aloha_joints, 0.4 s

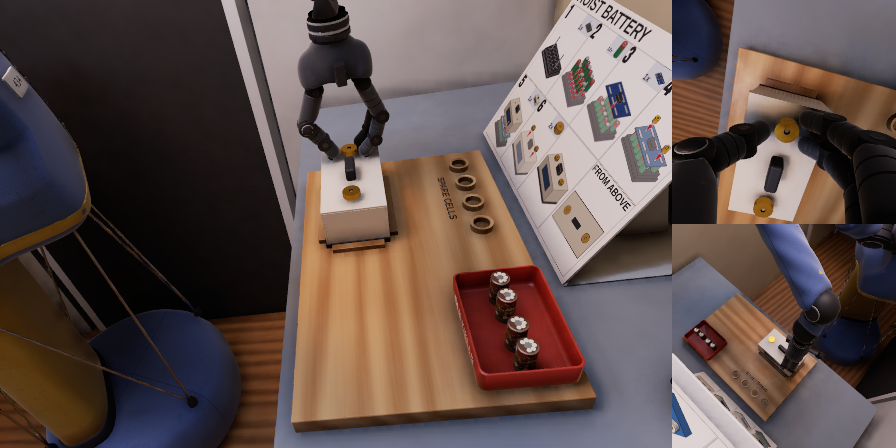R joints -32 123 32 125 -70 19 165, 591 -434 120, 0 0 -100, 95 -32 0, 29, tips 0 -26 176, 15 25 177, -15 27 178. Torso joints 539. Base. Camera 287 -1038 515, 30 71 -64, 86 -50 -15
[-0.557, 2.151, 0.553, 2.176, -1.217, 0.339, 2.874, 0.19, 0.000, -0.026, 0.176, 0.015, 0.025, 0.177, -0.015, 0.027, 0.178, 0.539, 0.000, 0.000, 0.000]

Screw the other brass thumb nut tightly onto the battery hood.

[-0.502, 2.201, 0.465, 2.178, -1.149, 0.359, 2.365, 0.20, 0.000, -0.027, 0.177, 0.015, 0.025, 0.177, -0.015, 0.027, 0.179, 0.539, 0.000, 0.000, 0.000]
